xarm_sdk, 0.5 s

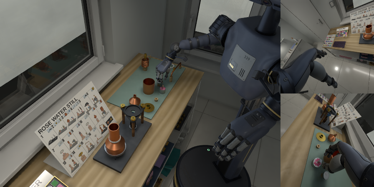R 250 -451 118, 1 0 -100, 92 38 1, 24, tips 15 28 124, 24 66 125, 6 67 125, -10 40 66, -21 39 60. L 410 351 521, 0 0 -100, -100 0 0, 96, tips 15 12 123, 21 -106 124, 4 -106 125, -13 -107 122, -28 -104 102. Base. Camera 810 645 1077, -26 -70 -66, -94 33 2
right.set_servo_cartesian([249.7, -451.5, 117.6, 179.7, 0.1, 112.5])
right.set_gripper_position(209)
right.move_thumb(14.7, 27.7, 124.5)
right.move_index(23.8, 65.9, 125.4)
right.move_middle(6.2, 66.5, 125.2)
right.move_ring(-9.7, 40.2, 65.9)
right.move_little(-21.2, 38.8, 59.5)
left.set_servo_cartesian([410.4, 350.6, 520.6, 179.8, -0.1, -89.8])
left.set_gripper_position(850)
left.move_thumb(15.0, 12.0, 123.1)
left.move_index(21.1, -105.7, 124.2)
left.move_middle(4.0, -106.2, 125.3)
left.move_ring(-12.5, -106.9, 121.5)
left.move_little(-28.1, -104.4, 102.2)
base.move(0.0, 0.0, 0.0)

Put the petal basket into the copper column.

right.set_servo_cartesian([249.4, -449.4, 92.4, 179.8, 0.1, 112.6])
right.set_gripper_position(206)
right.move_thumb(14.8, 27.5, 124.5)
right.move_index(23.3, 66.1, 125.3)
right.move_middle(6.2, 66.1, 125.6)
right.move_little(-21.0, 38.8, 59.6)
left.set_servo_cartesian([410.2, 350.6, 520.7, 179.9, -0.2, -89.8])
